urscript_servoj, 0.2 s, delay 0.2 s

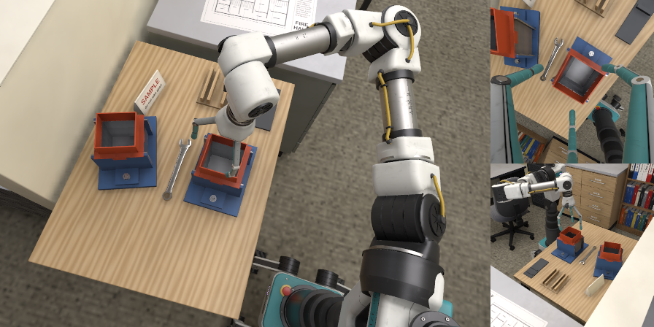R joints 130 72 -109 117 -83 91 41, 464 -301 215, 17 -2 -99, -98 -4 -17, 134, tips 0 -73 200, 64 37 199, -64 37 200. Torso joints 264. Base. Camera 374 27 987, 2 -37 -93, -95 -31 10
servoj([2.2639, 1.2586, -1.9034, 2.0439, -1.4573, 1.5854, 0.7190])
rq_move(59)
set_thumb([0.000, -0.073, 0.200])
set_index([0.064, 0.037, 0.199])
set_middle([-0.064, 0.037, 0.200])
set_torso([0.264])
set_base([0.000, 0.000, 0.0000])

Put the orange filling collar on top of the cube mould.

servoj([2.3780, 1.2768, -1.8686, 2.1318, -1.5272, 1.6050, 0.7858])
rq_move(60)
set_index([0.063, 0.037, 0.199])
